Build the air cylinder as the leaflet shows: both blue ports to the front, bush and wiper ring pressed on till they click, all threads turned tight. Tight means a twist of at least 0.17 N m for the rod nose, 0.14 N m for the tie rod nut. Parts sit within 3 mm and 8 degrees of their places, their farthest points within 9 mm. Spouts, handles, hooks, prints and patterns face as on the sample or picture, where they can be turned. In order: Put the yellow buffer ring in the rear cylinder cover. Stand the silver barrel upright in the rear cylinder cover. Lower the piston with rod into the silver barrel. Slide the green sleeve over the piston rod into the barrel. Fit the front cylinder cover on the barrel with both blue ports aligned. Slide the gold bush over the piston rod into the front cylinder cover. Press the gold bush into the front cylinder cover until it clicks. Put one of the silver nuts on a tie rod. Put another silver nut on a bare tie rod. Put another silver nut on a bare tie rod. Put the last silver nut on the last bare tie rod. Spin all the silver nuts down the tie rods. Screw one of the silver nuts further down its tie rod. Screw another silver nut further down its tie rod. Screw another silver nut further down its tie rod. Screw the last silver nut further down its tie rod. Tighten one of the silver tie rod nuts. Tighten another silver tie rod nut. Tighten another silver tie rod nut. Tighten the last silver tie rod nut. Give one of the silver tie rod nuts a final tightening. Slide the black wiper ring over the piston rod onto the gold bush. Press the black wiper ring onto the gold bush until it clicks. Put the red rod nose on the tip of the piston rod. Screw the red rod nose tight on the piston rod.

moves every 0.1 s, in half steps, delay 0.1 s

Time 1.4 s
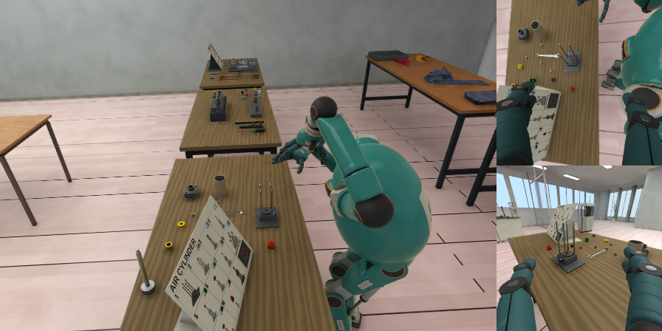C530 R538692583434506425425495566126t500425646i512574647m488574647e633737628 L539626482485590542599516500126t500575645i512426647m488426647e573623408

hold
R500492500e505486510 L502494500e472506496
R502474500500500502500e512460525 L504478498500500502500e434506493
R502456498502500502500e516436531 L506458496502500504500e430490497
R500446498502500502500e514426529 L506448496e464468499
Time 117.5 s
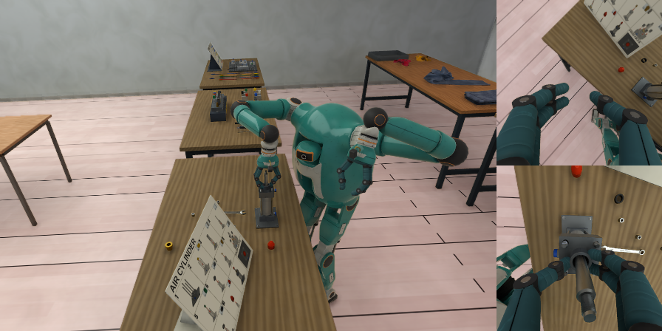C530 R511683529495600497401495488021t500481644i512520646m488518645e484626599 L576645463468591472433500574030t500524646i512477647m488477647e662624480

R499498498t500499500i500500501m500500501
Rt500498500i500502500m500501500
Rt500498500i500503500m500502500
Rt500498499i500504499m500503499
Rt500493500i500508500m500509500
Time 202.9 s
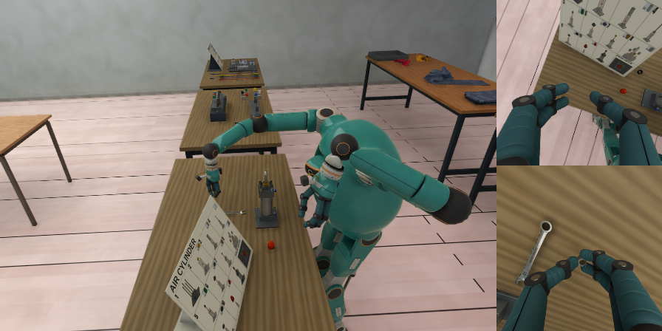C530 R452715562500600500450500586001t500491645i512509646m488509647e509647610 L533646429460591488472500596030t500524646i512477647m488477647e618623407

B481513435
B483512442
B485510452
B489507464
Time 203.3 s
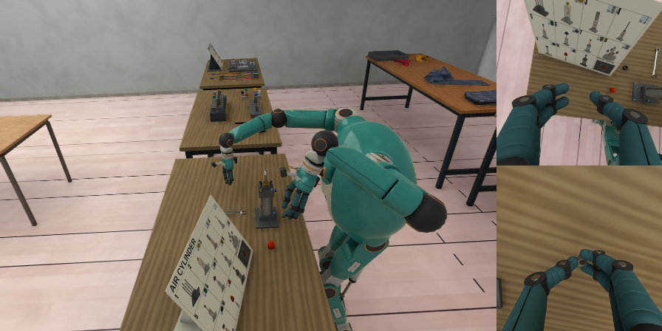C530 R468715587500600500468500595001t500491645i512509646m488509647e533647623 L521646440458591496492500600030t500524646i512477647m488477647e600623401

B494504479
hold
hold
hold
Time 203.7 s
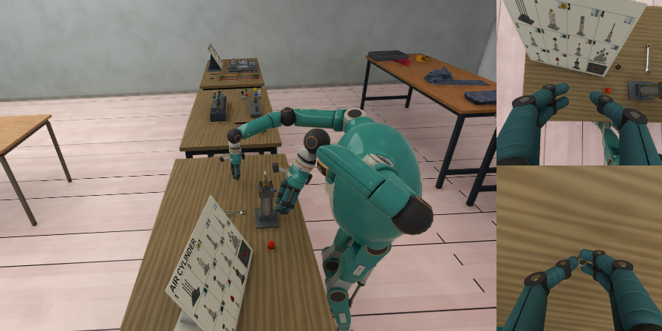C530 R475715595500600500475500597001t500491645i512509646m488509647e543647626 L517646445458591500499500600030t500524646i512477647m488477647e593623400

hold
R502498501502500501500
R500500500
hold
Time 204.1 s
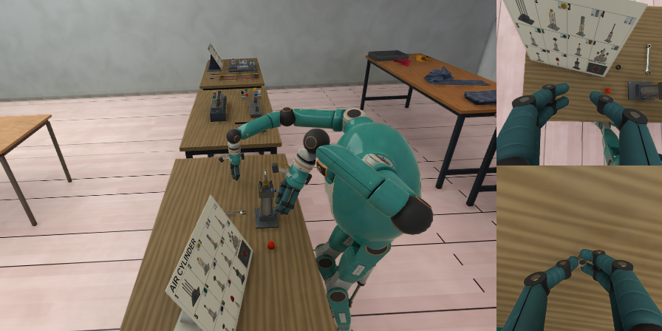C530 R475715595500600500475500597001t500491645i512509646m488509647e542647626 L517646445458591500499500600030t500524646i512477647m488477647e593623400

hold
hold
R504480493
R509460484
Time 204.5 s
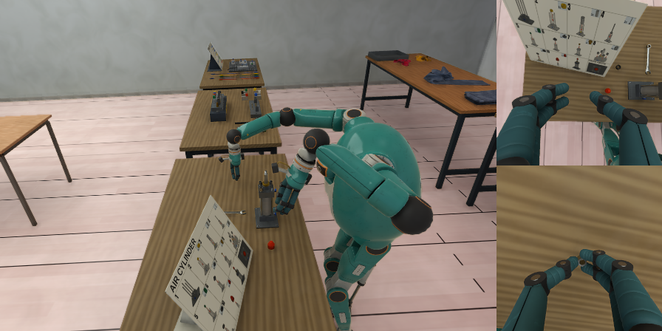C530 R475715595500600500475499597001t500491645i512509646m488509647e542647626 L517646445458591500499500600030t500524646i512477647m488477647e593623400

R518440470501500504500
R527432454499504510500
R531432447497518516500
R533440448493534521500
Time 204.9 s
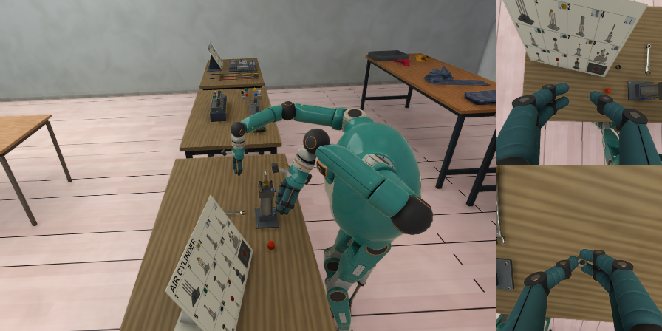C530 R479701587494600500478498598001t500491645i512509646m488509647e544640629 L517646445458591500499500600030t500524646i512477647m488477647e593623400

R535440442488542524500
R538438439486544525500
R540436433481542526500
R541434431478536522500
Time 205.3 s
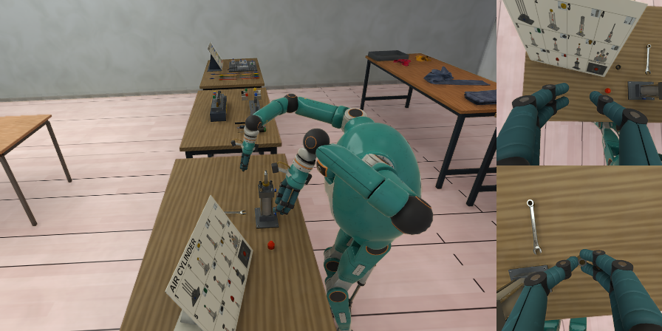C530 R488686572473596496512508599001t500491645i512509646m488509647e548630635 L517646445458591500499500600030t500524646i512477647m488477647e593623400

R541436431478532516500
R540436433480532510500
R539434430480532502500
R537434430481532494500
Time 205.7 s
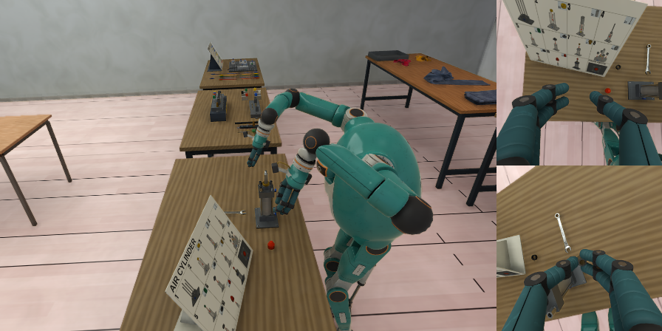C530 R496673559463592490531522592001t500491645i512509646m488509647e548625633 L517646445458591500499500600030t500524646i512477647m488477647e593623400

R537434428483532486500
R537434428486532483500e488454438
R537436428490536478500
R536444432492540472500
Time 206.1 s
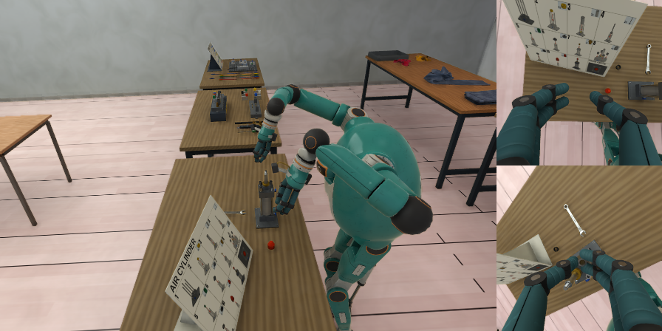C530 R504658543470595488555528579001t500491645i512509646m488509647e546616622 L517646445458591499499500600030t500524646i512477647m488477647e593623400

R529460440493544475500
R524478449496542480500
R525500453502528482500
R525518453505512483500
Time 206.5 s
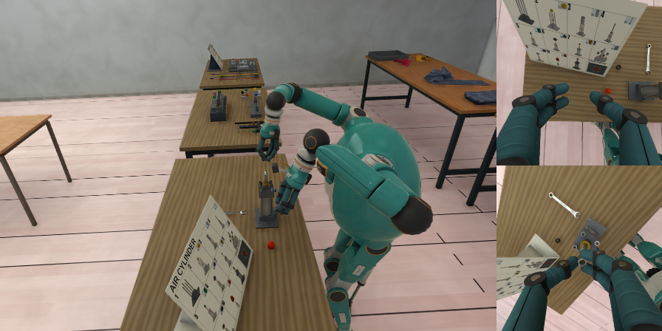C530 R511651530485598491580517557001t500491645i512509646m488509647e544610606 L517646445458591500499500600030t500524646i512477647m488477647e593623400

R519544460510504482500
R514568469510500482500
R508582482508500488500
R504584493504500493500
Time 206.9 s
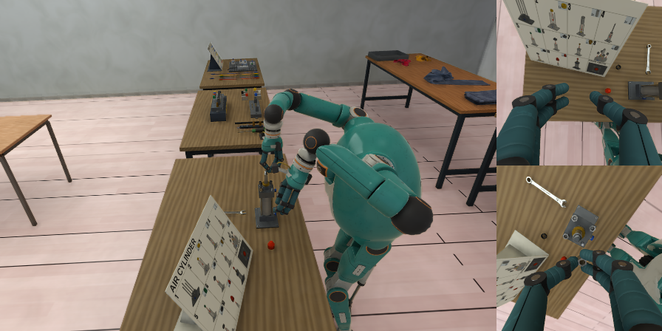C530 R516662522498600498583503555001t500491645i512509646m488509646e542613594 L517646444458591500499500600030t500524646i512477647m488477647e593623400

R503566499
R500544500
R500522500
hold
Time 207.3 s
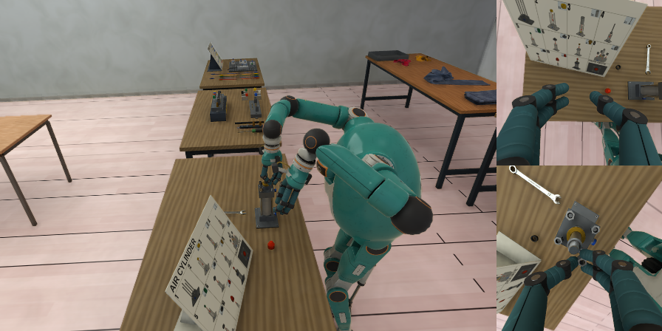C530 R516675522500600500583500555001t500491645i512509646m488509646e539621593 L517646445458591500499500600030t500524646i512477647m488477647e593623400

R500500500
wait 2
R499504502
R499508504
R499510504
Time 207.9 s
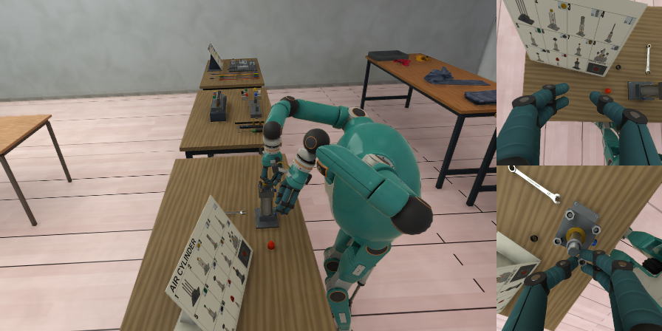C530 R516676522500600500583500555001t500491645i512509646m488509646e539621593 L517646445458591500499500600030t500524646i512477647m488477647e593623400

R499512502
R500512500
R500510500
R500510500
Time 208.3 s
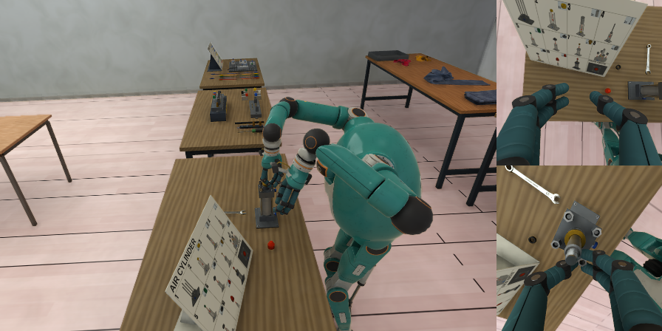C530 R516678522500600500583500555001t500491645i512509646m488509646e539623594 L517646445458591500499500600030t500524646i512477647m488477647e593623400

R500512500
R500512500
R500510500
R500510500
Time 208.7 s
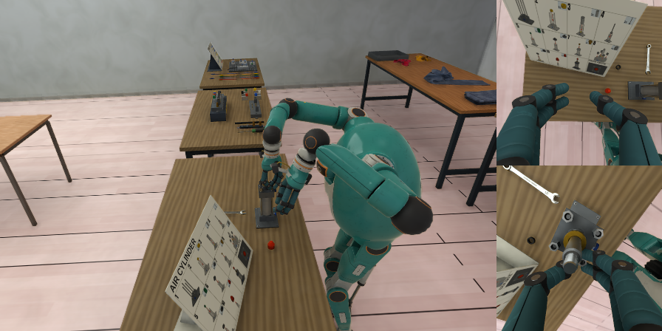C530 R516681522500600500583500555001t500491645i512509646m488509646e538624594 L517646445458591500499500600030t500524646i512477647m488477647e593623400

R500512500
R500512500
R500512500500506500500
R500500500500500500500
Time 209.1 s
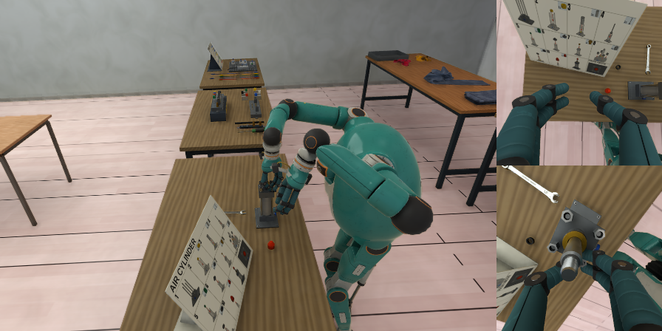C530 R516683522500600500584500555000t500491645i512508646m488509646e538625594 L517646445458591500499500600030t500524646i512477647m488477647e593623400

hold
hold
hold
hold
hold
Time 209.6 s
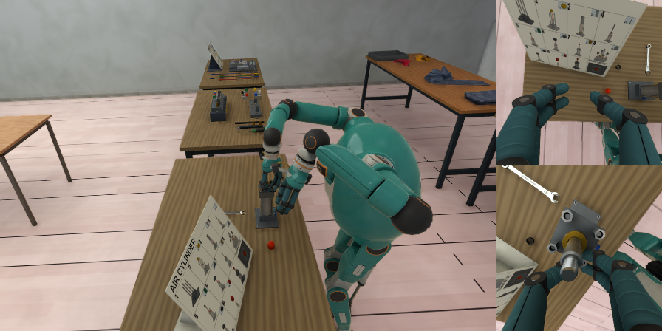C530 R516683522500600500583500555001t500491645i512509646m488509646e538625594 L517646445458591500499500600030t500524646i512477647m488477647e593623400

R500500500500514500500t500506498m500495499
R499500502500528500500t500504498i500496498m500496499
R499500502500534500500
R499502502500532500500 L500500500
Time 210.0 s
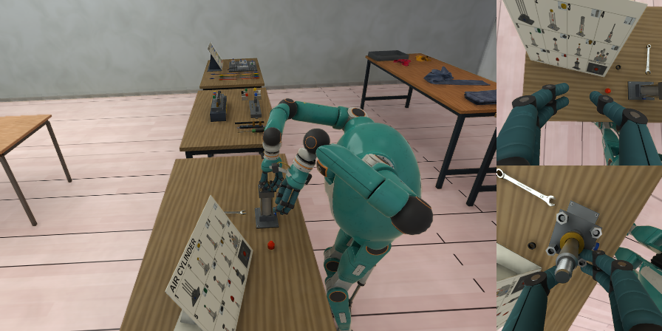C530 R516682522500600500590500544001t500490645i512508646m488509647e538624594 L517646445458591500499500600030t500524646i512477647m488477647e593623400

R500502500500520500500t500505498
hold
hold
R500500500t500504499i500498499m500497499
